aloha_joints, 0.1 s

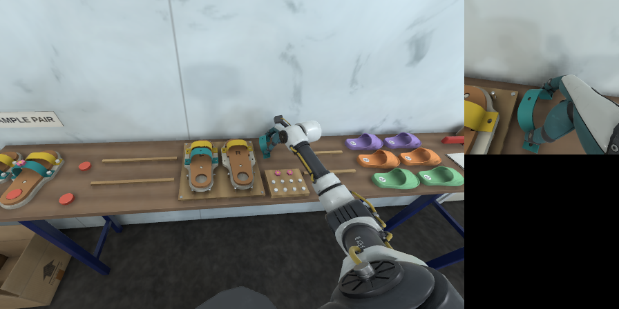R joints 24 44 79 46 -55 38, 577 -515 20, 29 39 -88, 80 -60 0, 79, tips 16 0 125, 24 94 126, 7 95 125, -10 43 56, -22 42 51. Torso joints 272. Base. Head -30 40. Camera 112 -48 583, 60 -38 -71, -49 -87 4
[0.423, 0.776, 1.381, 0.795, -0.966, 0.665, 0.83, 0.016, 0.000, 0.125, 0.024, 0.094, 0.126, 0.007, 0.095, 0.125, -0.010, 0.043, 0.056, -0.022, 0.042, 0.051, 0.272, 0.000, 0.000, 0.000, -0.518, 0.698]

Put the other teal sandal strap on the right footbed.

[0.409, 0.787, 1.373, 0.826, -0.939, 0.659, 0.67, 0.015, 0.011, 0.125, 0.024, 0.090, 0.127, 0.007, 0.088, 0.125, -0.011, 0.043, 0.056, -0.021, 0.041, 0.051, 0.272, 0.000, 0.000, 0.000, -0.515, 0.699]
